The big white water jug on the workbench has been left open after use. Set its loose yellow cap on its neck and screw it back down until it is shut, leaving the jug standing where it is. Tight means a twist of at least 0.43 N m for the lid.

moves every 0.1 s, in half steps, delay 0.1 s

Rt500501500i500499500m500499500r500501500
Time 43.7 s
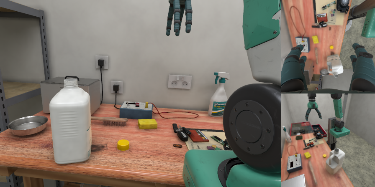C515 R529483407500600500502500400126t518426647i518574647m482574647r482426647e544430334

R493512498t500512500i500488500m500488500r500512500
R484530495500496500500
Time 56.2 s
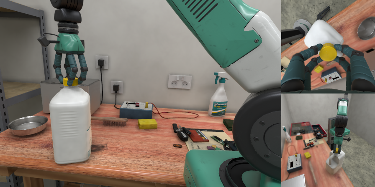C515 R441528390499600501431499572028t520479645i518523645m482520645r482480645e499449344

R496532498499610498500
R494534499498610497500
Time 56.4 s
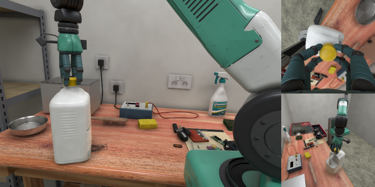C515 R441528390499600501473499596028t520479645i518523645m482520645r482480645e499449344

R496536501497610500500
R496536501497606500500
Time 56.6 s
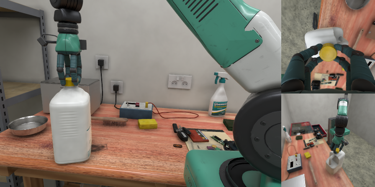C515 R441528389500600501502499600028t520479645i518523645m482519645r482480645e499449344

R496538501497596500500
R496536501499582498500
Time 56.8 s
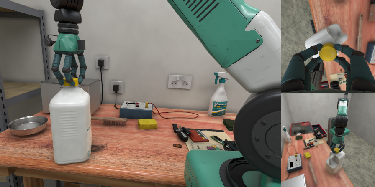C515 R441528389499600501539500592028t520479645i518523645m482519645r482480645e499449344

R495536504499564498500
R495536504499548498500
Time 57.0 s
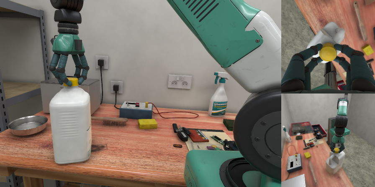C515 R441528389499600501562500579028t520479645i518523645m482519645r482480645e499449344

R495536504499532498500
R495536504499522498500
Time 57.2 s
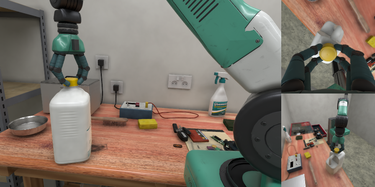C515 R441528389499600501573500568028t520479645i518523645m482519645r482480645e499449344

R495536504499516498500
R497536502499514498500
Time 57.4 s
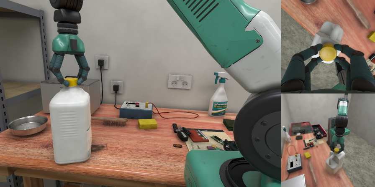C515 R441528389499600501577500563028t520479645i518523645m482519645r482480645e499449344

R495536504499512498500
R495536504499508498500
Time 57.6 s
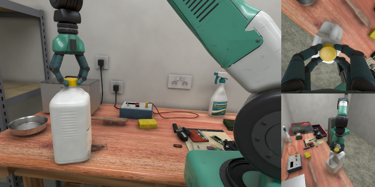C515 R441528389499600501580500560028t520479645i518523645m482519645r482480645e499449344

R498536504499506498500
R498536504499506498500
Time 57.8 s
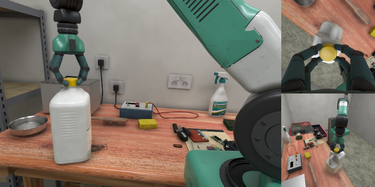C515 R441528389499600501582500557028t520479645i518523645m482519645r482480645e499449344

hold
R495536504498504497500
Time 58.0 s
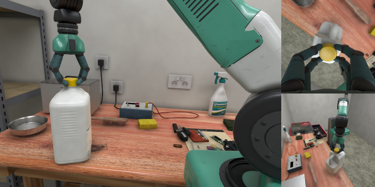C515 R441528389499600501583500556028t520479645i518523645m482519645r482481645e499449344

hold
hold
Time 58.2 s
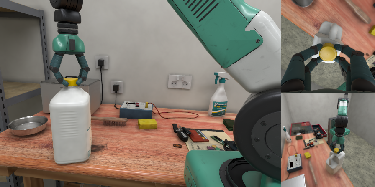C515 R441528389500600500583500556028t520479645i518523645m482519645r482481645e499449344

R498536504499504498500
R500536503
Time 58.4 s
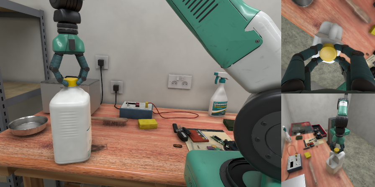C515 R441528389499600501583500555028t520479645i518523645m482519645r482481645e499449344

R498536501499504498500
hold
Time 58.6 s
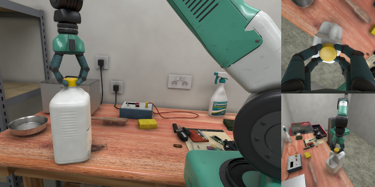C515 R441528389499600501583500555028t520479645i518523645m482519645r482481645e499449344

hold
R498530501498500497500t499515494i500478492m500478491r500521491
R498524501t500501500i500499500m500499500r500501500
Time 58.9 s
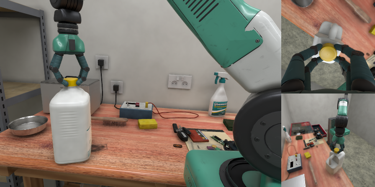C515 R441528389499600501583500556028t520478645i518523645m482519645r482481645e499449344

R498518501499500498500t500498500i500502500m500502500r500498500
R500510500t500496500i500504500m500503500r500497500
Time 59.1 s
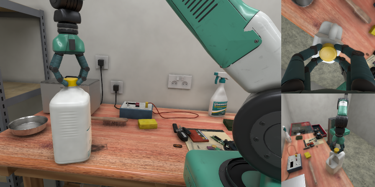C515 R441528389500600500583500556031t520477645i518524645m482521645r482479645e499449344

R500502500t499490501i500510501m500512501r500488501
R500496500t499474501i500525501m500528501r500473501
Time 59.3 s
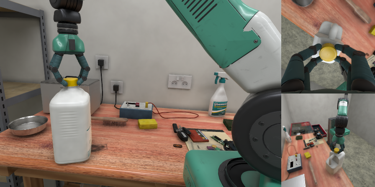C515 R441528389500600500583500556039t520473645i518528645m482524645r482476645e499449344

R498486501t499474501i500526501m500530501r500468501
R500476500t499484500i500517500m500519500r500481500
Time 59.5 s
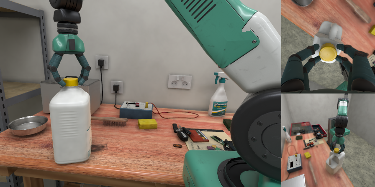C515 R441528389500600500583500556065t520459647i518540646m482539647r482461646e499449344

R500466500i500506500m500506500r500493500
R500454500t499500500r500501500
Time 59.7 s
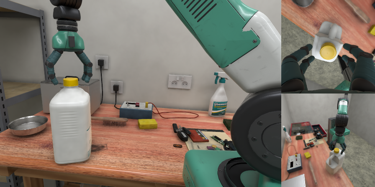C515 R441524389500600500583500556086t519449647i518551646m482551646r482448646e500448343

R500446500r500501500
R500442500
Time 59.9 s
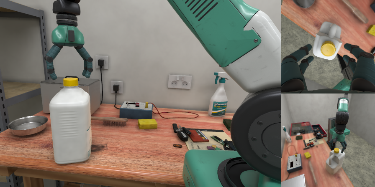C515 R441519389500600500583500556086t518449647i518551646m482551647r482449646e500447343

R500448500
R500456500
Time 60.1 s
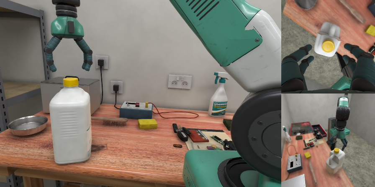C515 R441513389500600500583500556085t518449647i518551646m482550647r482449646e501447343

R500468500
R500478500
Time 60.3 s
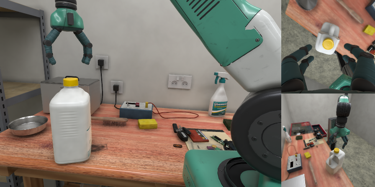C515 R441509389500600500583500556085t518449647i518551646m482550647r482449646e501447343

R500490500
R500498500
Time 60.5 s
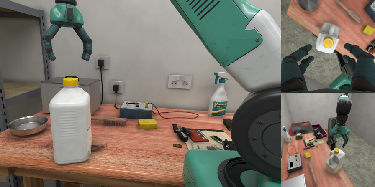C515 R441507389500600500583500556085t518449647i518551646m482550647r482449646e501447343

hold
hold
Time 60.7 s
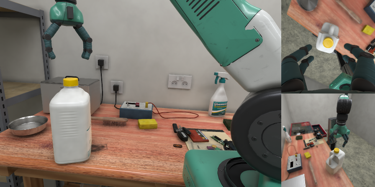C515 R441507389500600500583500556085t518449647i518551646m482550647r482449646e501447343

hold
hold
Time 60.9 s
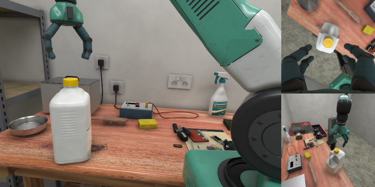C515 R441507389500600500583500556085t518449647i518551646m482550647r482449646e501447343

hold
hold
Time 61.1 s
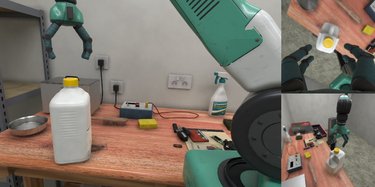C515 R441507389500600500583500556085t518449647i518551646m482550647r482449646e501447343

hold
hold
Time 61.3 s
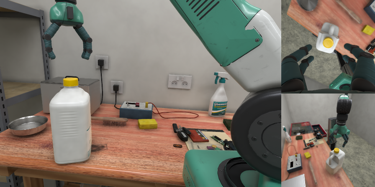C515 R441507389500600500583500556085t518449647i518551646m482550647r482449646e501447343

done
